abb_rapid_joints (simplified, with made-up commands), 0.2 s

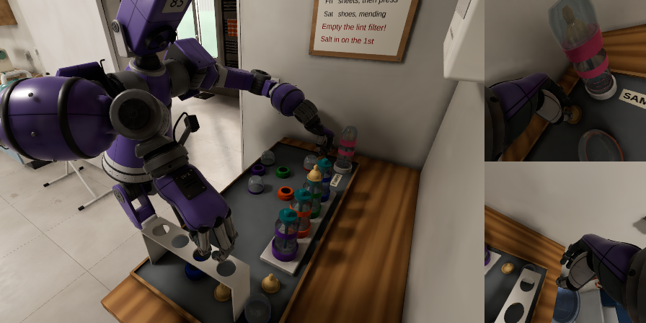R joints 145 65 -121 106 76 -65 54, 529 -317 1144, 0 0 -100, 99 -17 0, 28, tips 15 26 124, 24 68 125, 6 68 125, -10 40 66. L joints 71 65 -65 96 36 -83 94, 501 438 930, 1 0 -100, -50 -87 -1, 8, tips 15 -35 124, 24 -58 125, 6 -59 125, -10 -40 66. Torso joints 487. Base. Camera 733 -527 1477, -47 71 -53, 84 54 -2
T_ROB_R: MoveAbsJ [145.0,65.0,-120.6,106.1,76.0,-64.9,53.6], v10, fine, tool0;
T_ROB_R: g_MoveTo 27.6;
T_ROB_R: Set_thumb [15.1,25.6,124.3];
T_ROB_R: Set_index [23.9,68.4,125.0];
T_ROB_R: Set_middle [6.0,68.0,124.7];
T_ROB_R: Set_ring [-9.8,40.2,66.1];
T_ROB_L: MoveAbsJ [70.5,65.4,-64.7,96.5,36.2,-82.9,94.3], v10, fine, tool0;
T_ROB_L: g_MoveTo 8.3;
T_ROB_L: Set_thumb [15.3,-35.3,124.3];
T_ROB_L: Set_index [23.8,-58.4,125.4];
T_ROB_L: Set_middle [5.8,-58.6,125.3];
T_ROB_L: Set_ring [-10.0,-40.2,66.1];
Set_torso [486.7];
Set_base [0.0,0.0,0.0];

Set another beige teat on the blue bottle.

T_ROB_R: g_MoveTo 27.1;
T_ROB_R: Set_thumb [15.2,24.9,124.2];
T_ROB_R: Set_index [23.9,67.6,124.9];
T_ROB_R: Set_middle [6.0,68.1,124.6];
T_ROB_R: Set_ring [-9.8,39.8,66.1];
T_ROB_L: g_MoveTo 0.7;
T_ROB_L: Set_thumb [15.3,-39.1,124.3];
T_ROB_L: Set_index [23.9,-53.5,125.4];
T_ROB_L: Set_middle [5.8,-53.7,125.3];
T_ROB_L: Set_ring [-10.0,-39.9,65.9];
Set_base [-0.1,0.1,0.0];
